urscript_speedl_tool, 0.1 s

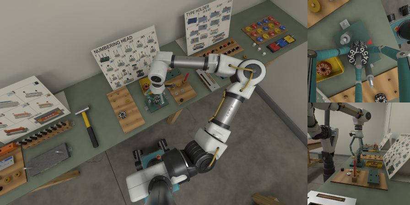R 19 788 328, 1 100 -2, -51 -1 -86, 45, tips 0 -29 199, 24 14 199, -26 14 199. Camera 868, 0 93 36, 100 0 0

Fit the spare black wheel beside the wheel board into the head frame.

speedl(in_tool([-0.003, -0.002, 0.004, 0.00, 0.00, 0.00]), a=5)
rq_move(211)
set_thumb([0.000, -0.062, 0.015])
set_index([0.069, 0.048, 0.029])
set_middle([-0.077, 0.052, 0.030])
